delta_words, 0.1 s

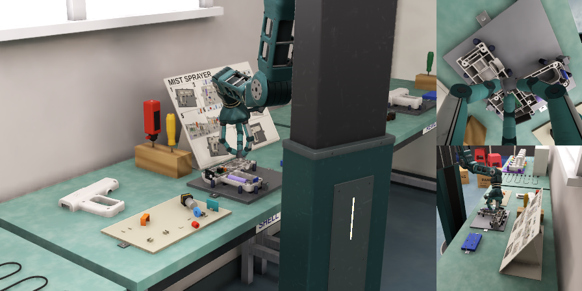R 64 578 1765, 12 99 -7, -21 -4 -98, 21, tips 0 -22 152, 19 11 152, -11 6 148. Base. Camera 674, 0 30 95, 100 0 0

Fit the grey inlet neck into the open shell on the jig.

R right 21 down 15 away 25 ccw 3 close 15t500508497i492494497m501497499 B500500500
